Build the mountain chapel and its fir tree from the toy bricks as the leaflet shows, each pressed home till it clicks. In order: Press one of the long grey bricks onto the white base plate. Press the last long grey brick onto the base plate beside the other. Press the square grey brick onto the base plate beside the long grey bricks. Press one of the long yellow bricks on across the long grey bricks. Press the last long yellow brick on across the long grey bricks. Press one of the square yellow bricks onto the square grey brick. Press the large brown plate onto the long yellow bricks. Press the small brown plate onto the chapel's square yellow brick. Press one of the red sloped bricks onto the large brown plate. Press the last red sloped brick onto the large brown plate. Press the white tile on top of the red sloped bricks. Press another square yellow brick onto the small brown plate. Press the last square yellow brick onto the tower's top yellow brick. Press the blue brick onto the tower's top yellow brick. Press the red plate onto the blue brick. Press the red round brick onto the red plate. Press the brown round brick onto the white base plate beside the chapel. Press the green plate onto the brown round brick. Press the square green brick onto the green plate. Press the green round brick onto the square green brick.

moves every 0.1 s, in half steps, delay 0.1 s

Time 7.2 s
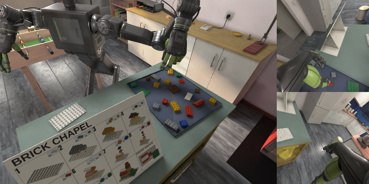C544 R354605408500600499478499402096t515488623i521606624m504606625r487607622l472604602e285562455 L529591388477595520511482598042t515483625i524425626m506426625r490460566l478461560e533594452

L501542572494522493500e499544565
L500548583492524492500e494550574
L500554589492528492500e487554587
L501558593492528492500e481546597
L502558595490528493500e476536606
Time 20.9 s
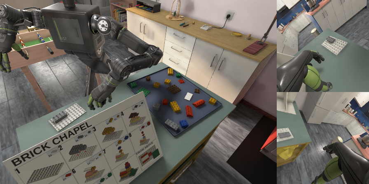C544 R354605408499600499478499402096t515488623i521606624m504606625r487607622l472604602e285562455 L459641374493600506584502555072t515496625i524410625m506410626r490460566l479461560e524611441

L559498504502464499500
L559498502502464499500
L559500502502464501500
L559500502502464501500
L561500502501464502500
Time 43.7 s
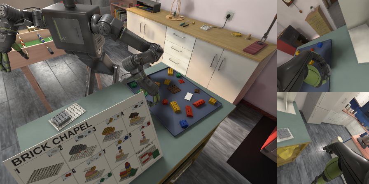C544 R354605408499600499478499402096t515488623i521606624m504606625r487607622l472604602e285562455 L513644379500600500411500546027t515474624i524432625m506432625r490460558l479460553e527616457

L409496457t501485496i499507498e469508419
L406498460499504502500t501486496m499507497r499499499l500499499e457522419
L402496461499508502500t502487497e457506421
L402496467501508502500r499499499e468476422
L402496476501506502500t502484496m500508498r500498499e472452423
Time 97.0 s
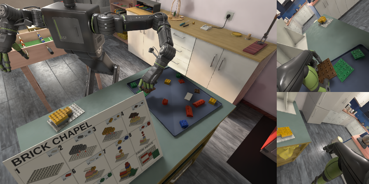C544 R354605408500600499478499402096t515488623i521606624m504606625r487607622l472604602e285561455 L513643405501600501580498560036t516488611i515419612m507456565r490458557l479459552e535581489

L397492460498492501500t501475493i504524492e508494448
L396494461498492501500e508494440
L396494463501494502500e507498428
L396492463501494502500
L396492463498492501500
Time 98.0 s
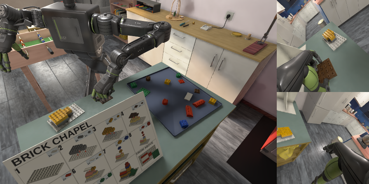C544 R354605408500600499478499402096t515488623i521606624m504606625r487607622l472604602e285561455 L456641383501600501573498569036t516487612i516419612m507455563r490457556l478459551e532581446

L399494464498492501500e444502395
L397494464498494501500t501474492i503526491
L399494464500494500500
L399498464500492500500
L400500463498492501500
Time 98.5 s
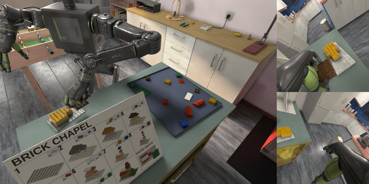C544 R354605408500600500478499402096t515488623i521606624m504606625r487607622l472604602e285561455 L428640373501600502568498573036t516487612i515419612m507455563r490457556l478459551e516583417

L405504466498494501500
L417510471500496500500e425504448
L443520481
L470526490498498501500
L489520499
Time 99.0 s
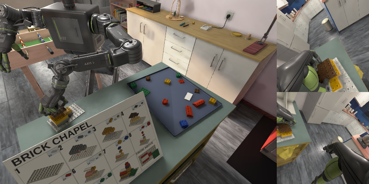C544 R354605408500600500478499402096t515488623i521606624m504606625r487607622l472604602e285561455 L405643364502600502564497577036t516487612i515419612m507455563r490457556l478459551e494585401

hold
hold
hold
hold
hold
L502498501
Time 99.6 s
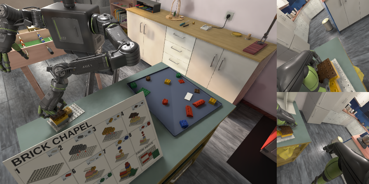C544 R354605408500600499478499402096t515488623i521606624m504606625r487607622l472604602e285561455 L404646363501600501564498577036t516487612i515419612m507455563r490457556l478459551e493587401

hold
hold
L501496504
hold
hold
L504504499506500507500
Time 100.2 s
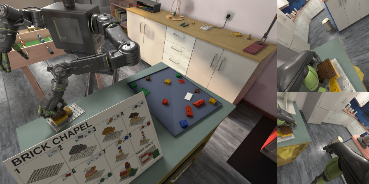C544 R354605408500600499478499402096t515488623i521606624m504606625r487607622l472604602e285561455 L404646364501600501564498577036t516487612i515419612m507455563r490457556l478459551e493587401

L510510497511500511500
R501498502 L508510498508500508500
L502506501
L501506504
L501508502
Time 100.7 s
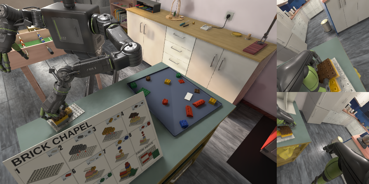C544 R354605408500600499478499402096t515488623i521606624m504606625r487607622l472604602e285561455 L405648363496600507564497577036t516487612i515419612m507455563r490457556l478459551e495588402

hold
L501504502500500500500
hold
hold
L501498502
L501494502
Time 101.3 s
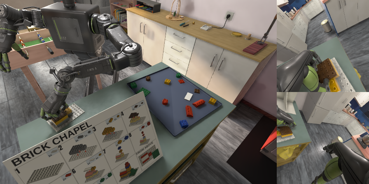C544 R354605408500600499478499402096t515488623i521606624m504606625r487607622l472604602e285561455 L405649363495600506564498577036t516487612i515419612m507455563r490457556l478459551e495589402

hold
Lt500474492
L499496502501500502500
L500498500
L500504500500500500500
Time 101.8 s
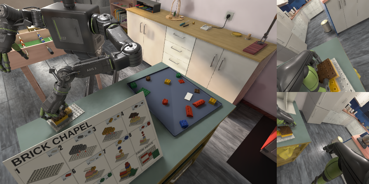C544 R354605408500600499478499402096t515488623i521606624m504606625r487607622l472604602e285561455 L404648363495600507564498577036t515487612i515419612m507455563r490457556l478459551e495588402

L501508502
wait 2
L501500502
L501496502
L501494504500498500500
L499494504
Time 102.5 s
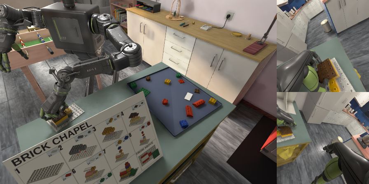C544 R354605408500600499478499402096t515488623i521606624m504606625r487607622l472604602e285561455 L404649363495600507564498577036t515487612i515419612m507455563r490457556l478459551e495589402

hold
L501500502
L501504502
L501508502
hold
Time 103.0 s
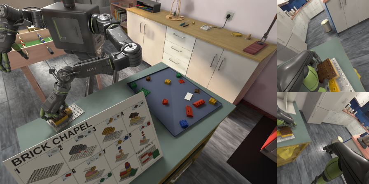C544 R354605408500600499478499402096t515488623i521606624m504606625r487607622l472604602e285561455 L404649363495600507563498577036t515487612i515419612m507455563r490457556l478459551e495589402

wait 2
L501502502t500486497i502514497
L501498502t500499500i500500501
L501494502t500502503i500498504
L501492502t500504507i500498506
L501488504498500501500t500507510i500491512m500501503r500501502l500501502
L501482504495500504500t499506509m500501506r500500504l500501504
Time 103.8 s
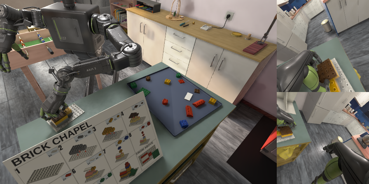C544 R354605408500600500478499402096t515488623i521606624m504606625r487607622l472604602e285561455 L404648363495600507563498577040t515490617i515416617m507455563r490457556l478459551e495589402

L501478504491500505500t501503505r500501505l500501503
L501476504487500504500t502501502m500500506r500501503l501501505
L493478496483498505500t503501501m500500505r500503504
L484482486481498505500t501502501m500501505l501501504e493498496
L475488476483500505500t498502500r500502503l500500502
